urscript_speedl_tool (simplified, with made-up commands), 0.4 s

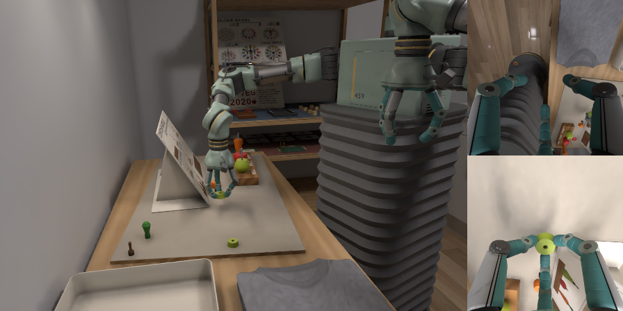R -55 436 977, -1 100 0, -96 0 29, 29, tips 0 -22 146, 19 12 146, -19 11 146. L 329 165 632, 0 100 0, -77 0 -64, 66, tips 0 41 146, 36 -21 146, -35 -20 146. Base. Camera 1306, -1 30 95, 100 3 0

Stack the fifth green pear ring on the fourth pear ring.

right: speedl(in_tool([-0.119, 0.002, -0.157, 0.00, 0.00, 0.00]), a=5)
right: rq_move(231)
right: set_thumb([0.000, -0.005, 0.003])
right: set_index([0.005, 0.000, 0.002])
right: set_middle([-0.005, 0.003, 0.003])
left: speedl(in_tool([0.000, 0.000, 0.000, 0.00, 0.00, 0.00]), a=5)
left: rq_move(137)
left: set_thumb([0.000, 0.000, 0.000])
left: set_index([0.000, 0.000, 0.000])
left: set_middle([0.000, 0.000, 0.000])
set_base([0.000, 0.000, 0.000])
